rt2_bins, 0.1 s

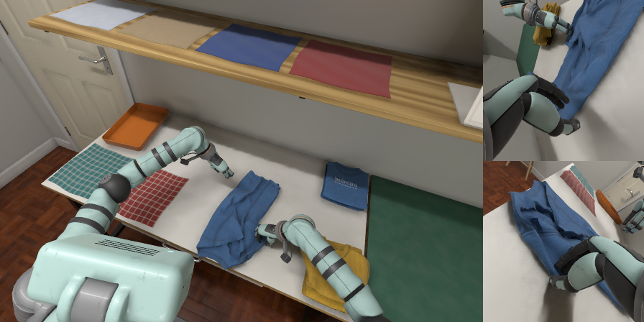R 521 -134 814, 0 0 -100, 21 98 0, 13, tips 13 26 105, 18 50 106, 4 52 105. L 680 100 898, 34 0 -94, 16 99 6, 30, tips 13 -18 104, 17 -61 105, 4 -61 105. Base. Camera 127 -168 1641, 64 22 -74, 38 -92 5

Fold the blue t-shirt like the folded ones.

0 128 129 128 128 128 128 246 127 129 128 128 127 128 128 127 128 128 128 128 128 128 128 159 128 128 128 128 128 128 128 128 128 128 128 128
